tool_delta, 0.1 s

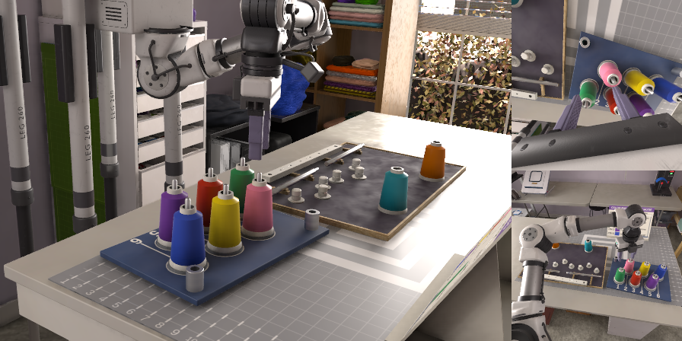R 17 283 957, 0 100 -1, -18 -1 -98, 57. Base. Camera 436, 1 32 95, 100 -4 0

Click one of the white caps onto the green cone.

R521447513501500500477 B500500500
